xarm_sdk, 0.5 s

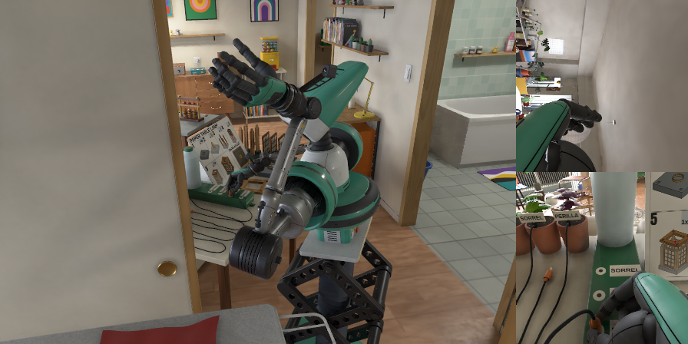R 532 -263 66, 13 62 -77, 97 -25 -4, 0, tips 18 37 123, 17 59 124, 7 45 62, -10 43 56, -22 42 51. L 104 466 801, 66 25 71, 24 -96 11, 96, tips 15 12 123, 21 -106 124, 4 -106 125, -13 -107 122, -28 -104 102. Base. Camera -237 1106 891, 38 -82 -42, -91 -41 -3
right.set_servo_cartesian([531.8, -263.0, 65.5, -176.9, -39.5, 73.6])
right.set_gripper_position(1)
right.move_thumb(17.8, 36.9, 123.2)
right.move_index(17.4, 59.0, 124.4)
right.move_middle(6.6, 45.0, 62.2)
right.move_ring(-9.9, 43.0, 55.8)
right.move_little(-21.8, 42.1, 51.0)
left.set_servo_cartesian([103.9, 465.8, 800.5, 9.0, -44.3, -172.3])
left.set_gripper_position(850)
left.move_thumb(15.1, 12.0, 123.1)
left.move_index(21.1, -105.6, 124.2)
left.move_middle(4.0, -106.2, 125.3)
left.move_ring(-12.5, -106.9, 121.5)
left.move_little(-28.1, -104.4, 102.2)
base.move(0.0, 0.0, 0.0)

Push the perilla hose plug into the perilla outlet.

right.set_servo_cartesian([530.3, -262.5, 68.6, -175.7, -38.8, 72.8])
right.set_gripper_position(0)
right.move_thumb(19.0, 64.0, 110.4)
right.move_index(20.6, 32.8, 111.7)
right.move_middle(6.6, 44.6, 62.7)
right.move_ring(-10.0, 43.3, 55.6)
right.move_little(-21.3, 41.6, 51.0)
left.set_servo_cartesian([107.2, 464.7, 800.9, 8.9, -44.5, -172.2])
left.move_thumb(15.0, 11.9, 123.1)
base.move(0.0, 0.2, 0.0)
